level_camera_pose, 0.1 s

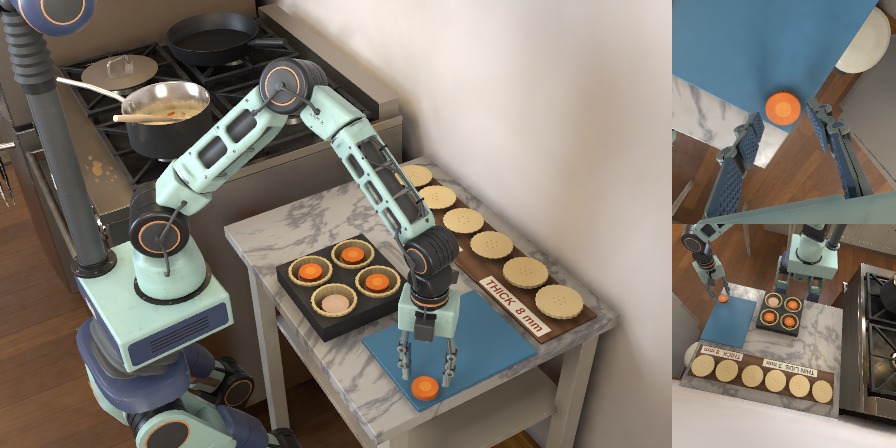R 118 1079 943, 0 100 0, 96 0 -28, 58. Base. Camera 1941, -3 62 79, 100 4 0
R529770486500600500596500472058 B500500500

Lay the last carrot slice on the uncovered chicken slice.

R529772486500600500596500473058
